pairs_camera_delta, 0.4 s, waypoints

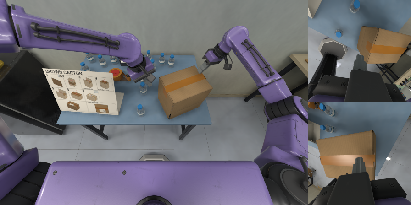R 262 -182 659, -35 42 84, 85 -24 47, 0. L -24 -92 543, 27 37 89, 87 -49 -7, 0. Base. Head 0 60. Camera 758, 0 -50 -87

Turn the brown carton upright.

R: position x=+0 y=+1 z=-1 | L: position x=-1 y=+0 z=+0 | base forward=+37 left=-2 turn_left=-7.0
